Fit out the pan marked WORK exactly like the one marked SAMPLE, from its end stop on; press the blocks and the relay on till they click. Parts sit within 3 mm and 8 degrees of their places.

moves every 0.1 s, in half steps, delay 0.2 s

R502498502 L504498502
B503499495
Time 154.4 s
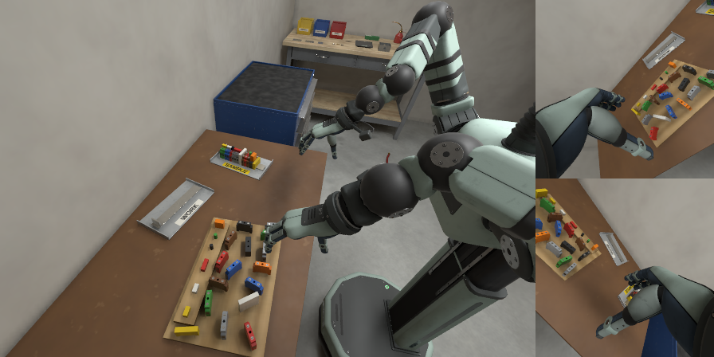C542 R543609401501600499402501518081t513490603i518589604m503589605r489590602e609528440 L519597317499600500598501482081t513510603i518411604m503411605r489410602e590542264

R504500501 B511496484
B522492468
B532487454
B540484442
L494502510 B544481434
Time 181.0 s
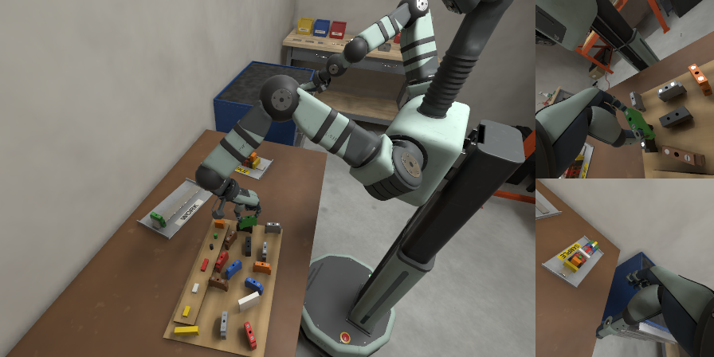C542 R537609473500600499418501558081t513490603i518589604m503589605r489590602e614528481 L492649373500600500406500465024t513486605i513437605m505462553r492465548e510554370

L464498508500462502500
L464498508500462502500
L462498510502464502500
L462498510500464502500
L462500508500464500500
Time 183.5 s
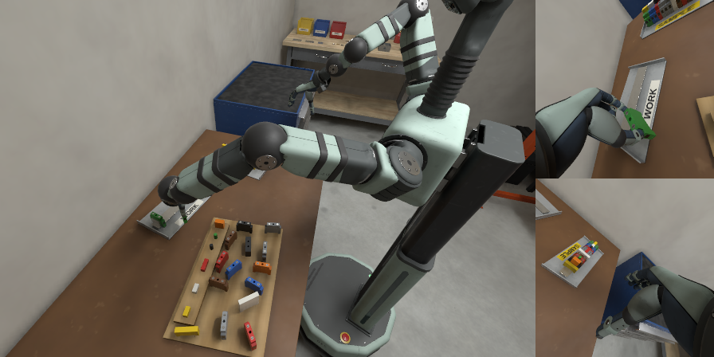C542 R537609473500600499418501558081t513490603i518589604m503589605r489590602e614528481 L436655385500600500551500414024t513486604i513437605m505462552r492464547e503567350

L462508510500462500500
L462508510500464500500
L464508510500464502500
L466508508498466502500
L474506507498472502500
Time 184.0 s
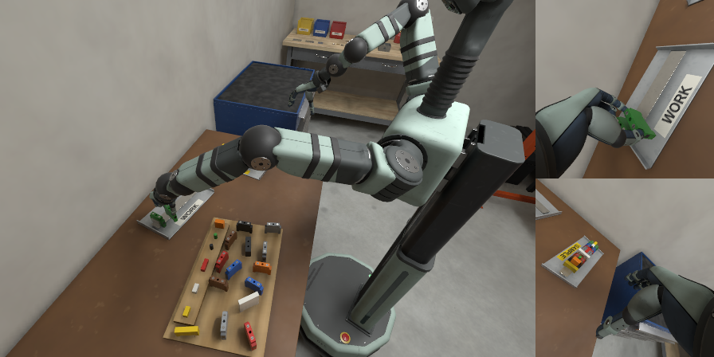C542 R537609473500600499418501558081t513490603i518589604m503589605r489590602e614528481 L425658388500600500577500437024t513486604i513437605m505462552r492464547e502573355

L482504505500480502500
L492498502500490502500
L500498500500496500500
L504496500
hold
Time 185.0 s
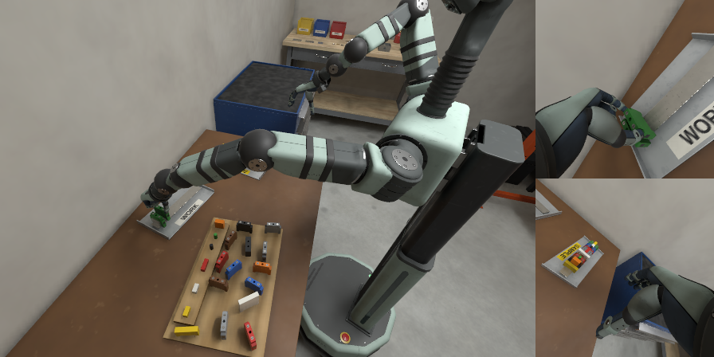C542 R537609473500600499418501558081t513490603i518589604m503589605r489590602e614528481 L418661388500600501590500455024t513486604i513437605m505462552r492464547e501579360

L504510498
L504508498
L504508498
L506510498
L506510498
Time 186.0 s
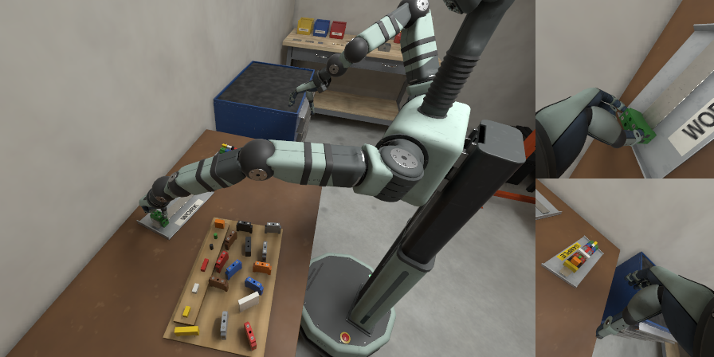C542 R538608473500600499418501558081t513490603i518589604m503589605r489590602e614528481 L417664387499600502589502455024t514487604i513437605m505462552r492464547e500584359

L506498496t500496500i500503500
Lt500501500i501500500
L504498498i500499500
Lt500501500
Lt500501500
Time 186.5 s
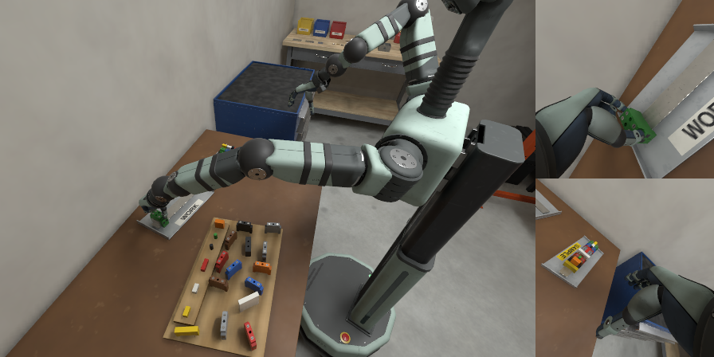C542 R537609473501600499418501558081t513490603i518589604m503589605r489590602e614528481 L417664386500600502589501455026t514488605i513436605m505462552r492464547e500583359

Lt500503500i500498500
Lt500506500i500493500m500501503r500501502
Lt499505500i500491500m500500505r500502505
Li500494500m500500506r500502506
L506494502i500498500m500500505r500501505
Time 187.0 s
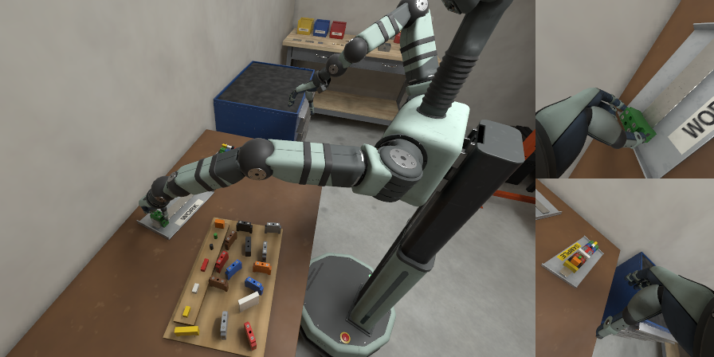C542 R537609473500600499418501558081t513490603i518589604m503589605r489590602e614528481 L417664386500600502589501455031t513491605i513433605m505463553r492464548e500583359

Lm500500504r500501503
Li500501500m500501503r500500502
Lm500500502
Lr500500501
Lm500500501
L506486500
L508464498
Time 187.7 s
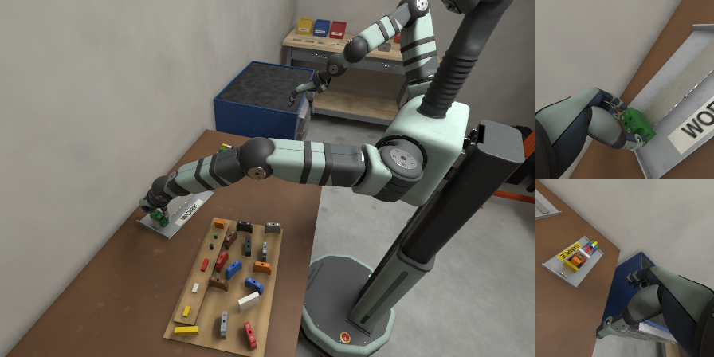C542 R537609473500600499418501558081t513490603i518589604m503589605r489590602e614528481 L417664386500600502589501455036t513494605i513427605m505463561r492466555e500582359

L523452485
L552454465
L575466448
L589480439
L593490439500502498500
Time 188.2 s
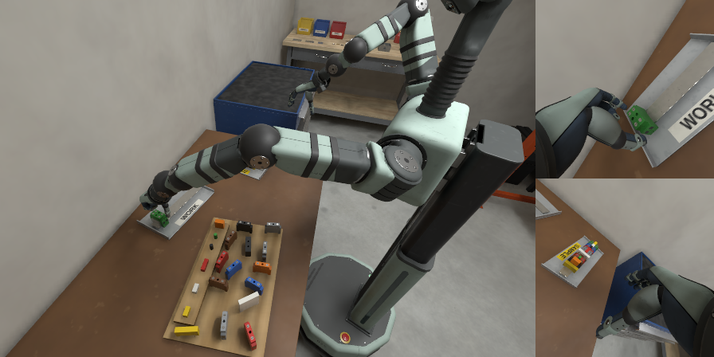C542 R537609473501600499418501558081t513490603i518589604m503589605r489590602e614528481 L420657384500600502589501455036t513494605i513428605m505463562r492466555e502569355

L593494439e533450438
L593496439e537458438
L593496439e539462442
L593496439498502498500e539468448
L593498437
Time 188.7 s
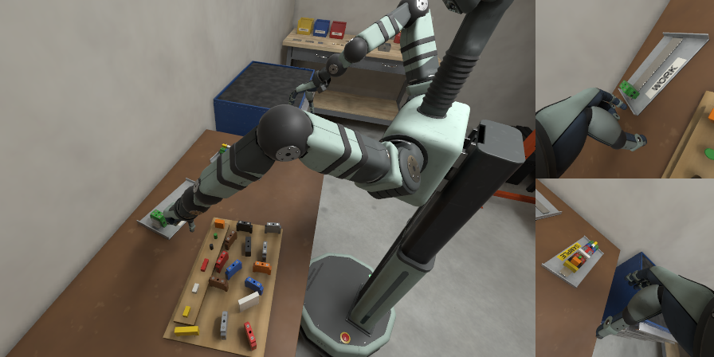C542 R537608473500600499418501558081t513490603i518589604m503589605r489590602e614528481 L444653368500600502589501454036t513494605i513428605m505463562r492466555e512552338

L593504437e532474470
L591506439e520474499
L591506439498502500500e509478518
L589506439e499490520
L589508439e494502506
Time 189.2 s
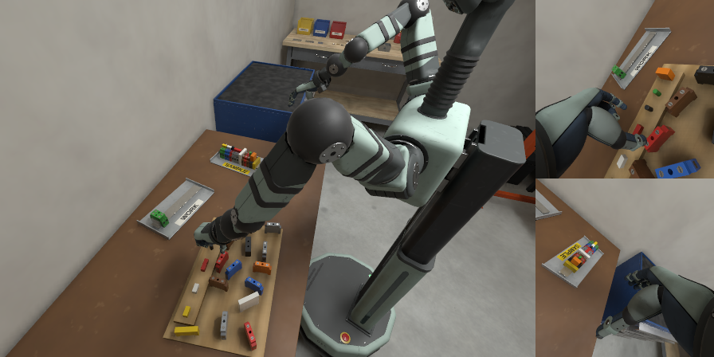C542 R537608473500600499418501558081t513490603i518589604m503589605r489590602e614528481 L471654349500600501588500453036t513494605i513428605m505463562r492466555e522544328

L589508437e492512494
L579508446500502500500e497516480
L562506459
L539504474
L517500489
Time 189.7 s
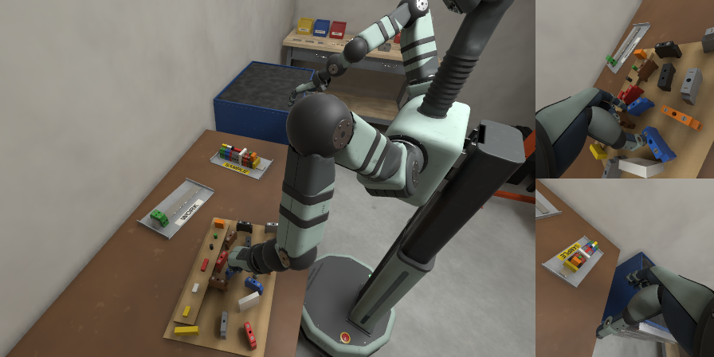C542 R537609473500600499418501558081t513490603i518589604m503589605r489590602e614528481 L493656333500600500588500452036t513494605i513428605m505463562r492466555e521544328

L506498500
hold
hold
hold
hold
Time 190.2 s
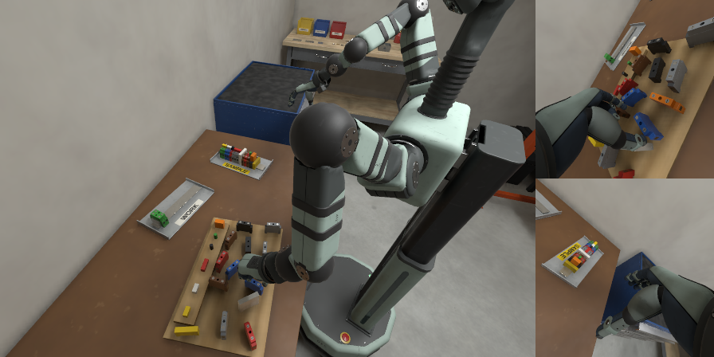C542 R537609473500600499418501558081t513490603i518589604m503589605r489590602e614528481 L498657330500600500588500452036t513494605i513428605m505463562r492466555e522545325

L502500498
hold
hold
hold
L504514500500498500500t500497500i500502500
L506528502i500503500
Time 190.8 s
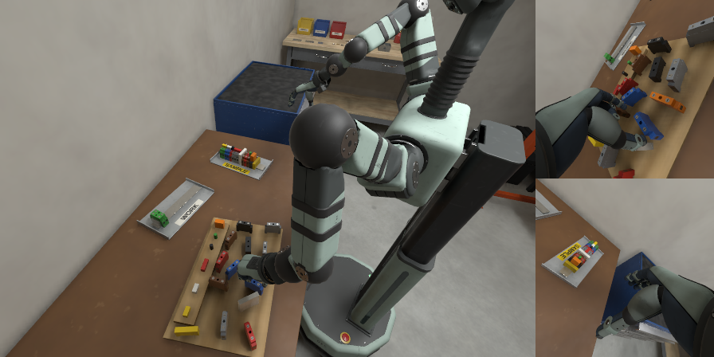C542 R537609473500600499418501558081t513490603i518589604m503589605r489590602e614528481 L498657329500600500588500452036t513494605i513428605m505463562r492466555e522545325

L504532500500498500500t500493500i500508500m500500498r500500498
L502528500t500499500i500501500m500500501r499500500
L504516500m500500501r500500501
Lm500500501r500500501
hold
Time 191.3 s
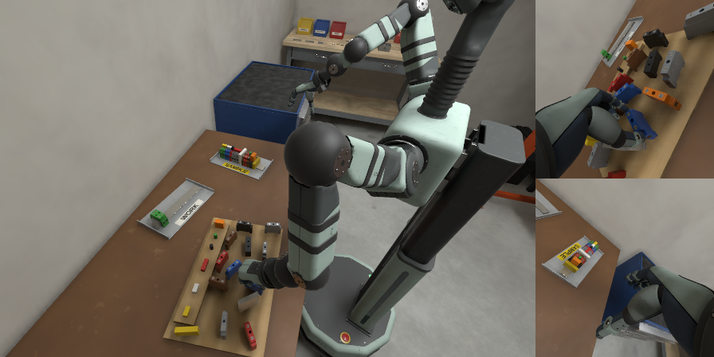C542 R537609473500600499418501558081t513490603i518589604m503589605r489590602e614528481 L498663329500600500588500453029t513490605i513433605m505463561r492466554e520551321

hold
L502498500
hold
Lt500497500i500503500
Lt500495500i500505500
Lt500495500i500505500
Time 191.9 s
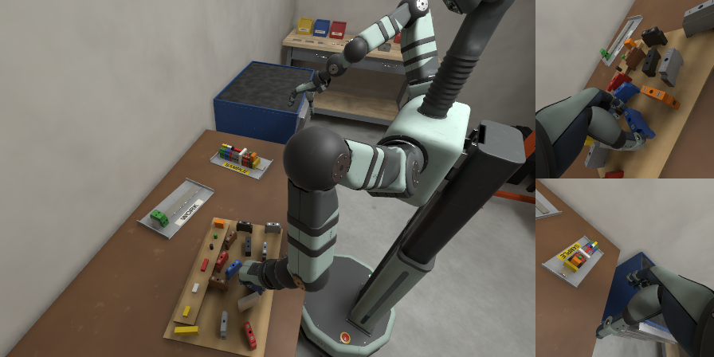C542 R537609473500600499418501558081t513490603i518589604m503589605r489590602e614528481 L498664329500600500588500453032t513491605i513430605m505463563r492466556e520551321

Lt500496500i500505500
Lt500501500i500505500
Lt500499500i500501500
Lt500494499i500505499m500500499r500500499
Lt501487498i501509498m500500497r500500497
Lt501486498i501512498
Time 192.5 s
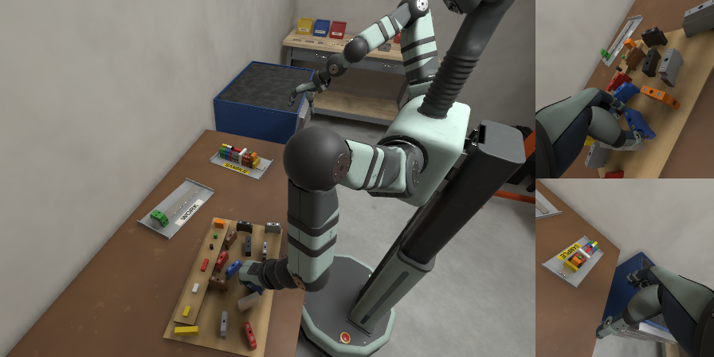C542 R537609473500600499418501558081t513490603i518589604m503589605r489590602e614528481 L498664329500600500588500453026t513489605i513436606m505464563r492466556e520551321

Lm500500497
L502488500t501487498i502514498m500500497r500500498
L502466500r500500498
L492444508m500500497r500500498
L477426521
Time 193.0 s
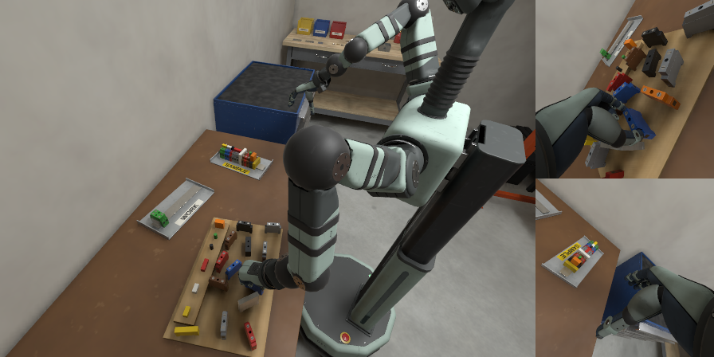C542 R537609473500600499418501558081t513490603i518589604m503589605r489590602e614528481 L498663329500600500588500453024t513486604i512436605m505463558r492466552e520551321

L458432538m500500497r500500498e499450590
L435456555e485476597
L421478564500498500500
L417484566m500499498r500499498
L417482566
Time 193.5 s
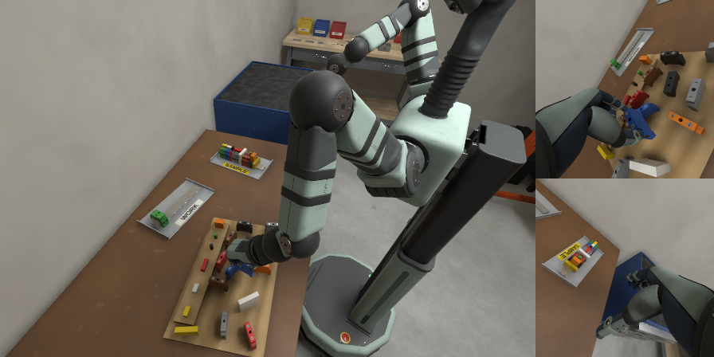C542 R538609473500600499418501558081t513490603i518589604m503589605r489590602e614528481 L489648337500600500588500453024t513486604i513437605m505463554r492466549e521539340

L419482566e493502550
L421484568e490508541
L419488568r500499499
L417492568500498502500
L417496566
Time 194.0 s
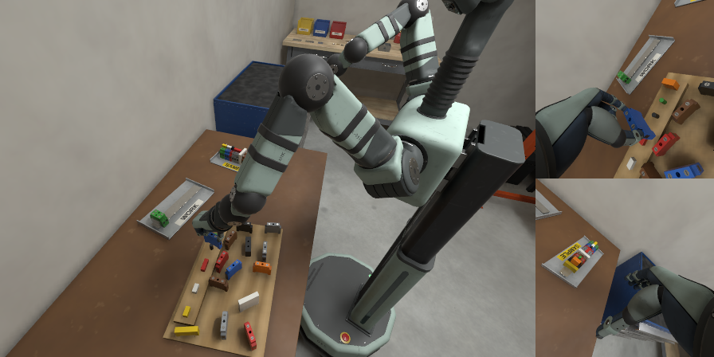C542 R537608473500600499418501558081t513490603i518589604m503589605r489590602e614528481 L466644355501600500589499454024t513486604i513437605m505462552r492465547e519539355

L419498566
L419498566
L419500566
L419502566
L421508566
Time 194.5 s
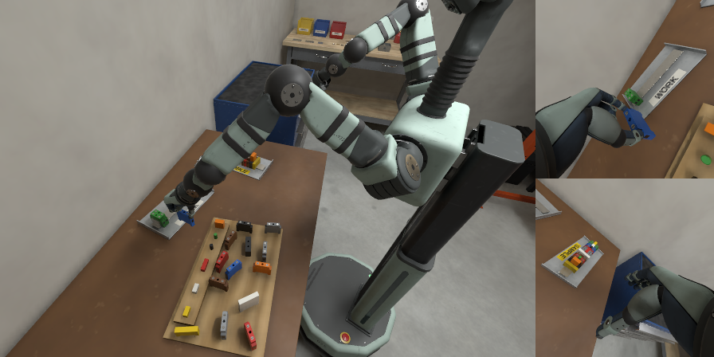C542 R537609473500600499418501558081t513490603i518589604m503589605r489590602e614528481 L443644373501600500589499454024t513486604i513437605m505462552r492464547e513547365

L423514564500498502500
L438530549
L464552530
L485560513
L498554504
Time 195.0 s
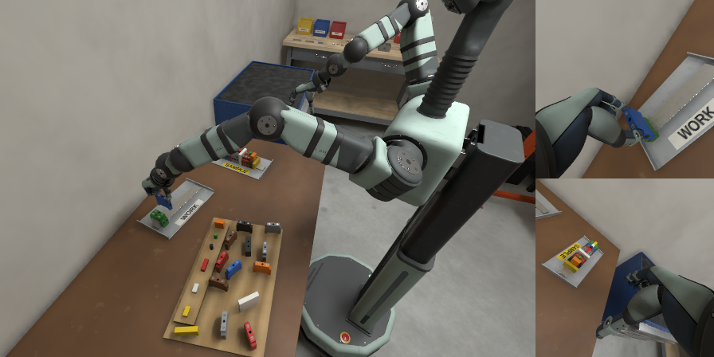C542 R537609473500600499418501558081t513490603i518589604m503589605r489590602e614528481 L422648390501600500589499455024t513486604i513437605m505462552r492464547e504566370

L504536500
L506516500
hold
hold
hold
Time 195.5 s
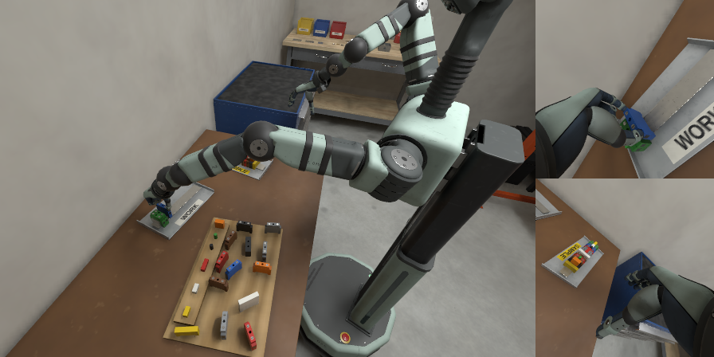C542 R537609473500600499418501558081t513490603i518589604m503589605r489590602e614528481 L419660391500600500590500455024t513486604i513437605m505462552r492464547e502578370

hold
hold
L504494502
hold
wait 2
L499502490502498500500
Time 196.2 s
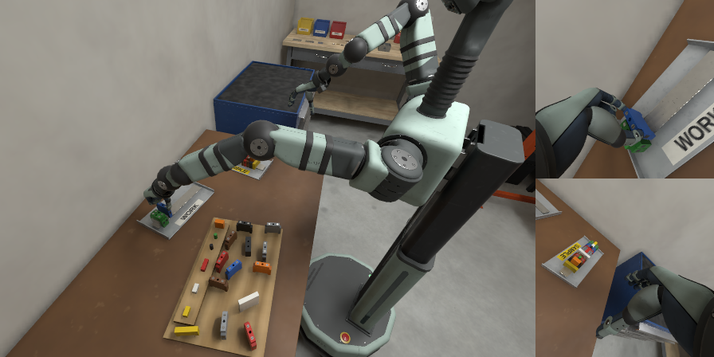C542 R537609473500600499418501558081t513490603i518589604m503589605r489590602e614528481 L419660392500600500590500455024t513486604i513437605m505462552r492464547e502578370

L497508482506498502500
L499510484
L502510492502500500500
L502510498
L504510498
